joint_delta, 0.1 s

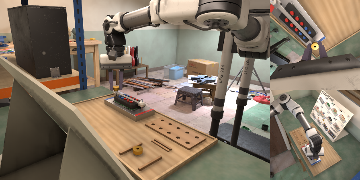R joints -10 108 96 105 74 79 -153, 607 -331 76, 0 0 -100, 88 -48 0, 23. Torso joints 646. Camera 1039 275 316, -62 -71 -32, -76 65 1

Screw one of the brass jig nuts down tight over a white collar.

R498480484500515519746493
